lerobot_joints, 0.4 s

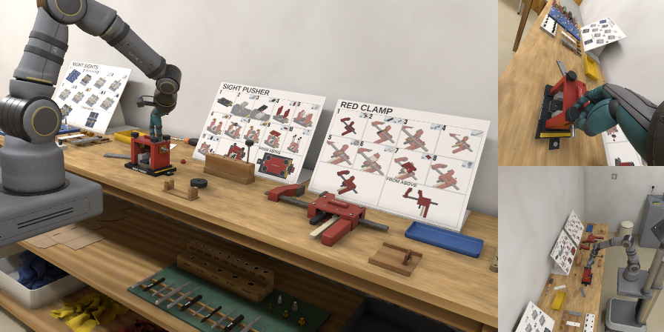R joints -5 13 -21 116 54 52 -106, 454 8 116, 1 0 -100, 56 83 1, 4, tips 6 32 102, 22 54 106, 4 42 101. Torso joints 559. Base. Camera -444 -924 422, 80 53 -28, 57 -82 7
{"j1.pos": -5.2, "j2.pos": 12.7, "j3.pos": -21.0, "j4.pos": 116.2, "j5.pos": 53.7, "j6.pos": 51.8, "j7.pos": -105.8, "grip.pos": 5, "thumb_x.pos": 6.2, "thumb_y.pos": 32.1, "thumb_z.pos": 102.1, "index_x.pos": 21.8, "index_y.pos": 54.5, "index_z.pos": 105.7, "middle_x.pos": 4.2, "middle_y.pos": 42.5, "middle_z.pos": 101.4, "t1.pos": 558.9, "forward.pos": 0.0, "left.pos": 0.0, "turn_left.pos": 0.0}

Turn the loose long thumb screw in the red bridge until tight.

{"j1.pos": -5.5, "j2.pos": 12.1, "j3.pos": -20.8, "j4.pos": 116.9, "j5.pos": 53.1, "j6.pos": 52.0, "j7.pos": -105.7, "grip.pos": 9, "thumb_x.pos": 5.9, "thumb_y.pos": 29.8, "thumb_z.pos": 102.4, "index_x.pos": 21.6, "index_y.pos": 55.5, "index_z.pos": 105.8, "middle_x.pos": 3.8, "middle_y.pos": 43.5, "middle_z.pos": 101.5, "t1.pos": 559.0, "forward.pos": 0.1, "left.pos": 0.0, "turn_left.pos": 0.0}
